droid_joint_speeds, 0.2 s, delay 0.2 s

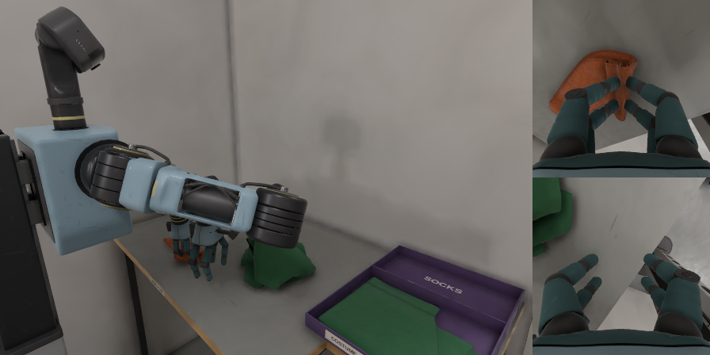R joints 69 54 -92 140 -113 87 62, 289 -140 116, 0 1 -100, -91 -42 0, 59, tips 19 -38 131, 19 37 131, -19 37 131, -19 -37 131. L joints 48 35 -84 120 41 -98 126, 349 105 44, 16 15 -98, -71 -67 -22, 4, tips 19 12 130, 19 -8 129, -19 -10 129, -19 11 130. Torso joints 744. Base. Camera -105 -785 574, 66 70 -27, 72 -69 -3

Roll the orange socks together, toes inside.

[0.00, 0.00, 0.00, 0.00, 0.00, 0.00, 0.00, 0.47, 0.000, 0.000, 0.000, 0.000, 0.000, 0.000, 0.000, 0.000, 0.000, 0.000, 0.000, 0.000, -0.11, 0.26, 0.30, -0.03, 0.38, 0.31, -0.06, 1.00, 0.000, 0.000, 0.000, 0.000, 0.000, 0.000, 0.000, 0.000, 0.000, 0.000, 0.000, 0.000, 0.000, 0.000, 0.000, 0.00]
